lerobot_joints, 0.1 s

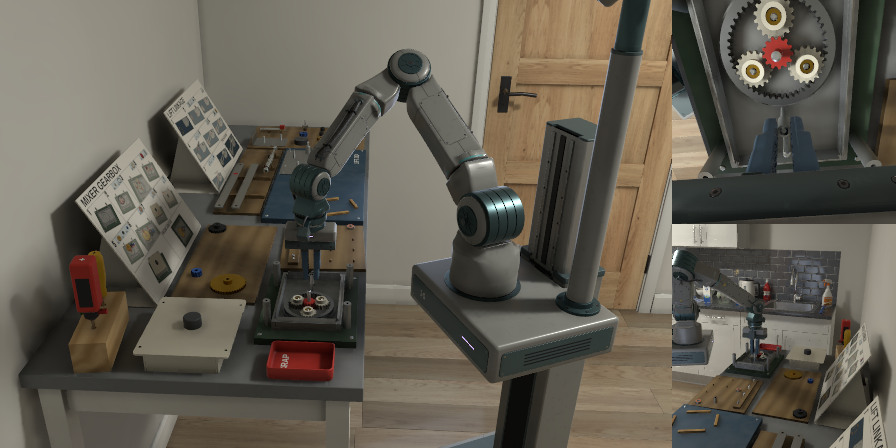R joints -95 -50 -105 129 -64 58 -36, 397 -178 82, -1 -1 -100, 91 -41 0, 12. Torso joints 558. Base. Camera 823 1069 842, -33 -84 -44, -93 36 1
{"j1.pos": -94.6, "j2.pos": -50.5, "j3.pos": -104.6, "j4.pos": 128.6, "j5.pos": -63.8, "j6.pos": 57.5, "j7.pos": -35.8, "grip.pos": 11, "t1.pos": 558.1, "forward.pos": 0.0, "left.pos": 0.0, "turn_left.pos": 0.0}

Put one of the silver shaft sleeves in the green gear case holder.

{"j1.pos": -96.9, "j2.pos": -51.9, "j3.pos": -108.2, "j4.pos": 129.1, "j5.pos": -67.5, "j6.pos": 55.7, "j7.pos": -33.3, "grip.pos": 0, "t1.pos": 558.1, "forward.pos": 0.0, "left.pos": 0.0, "turn_left.pos": 0.0}
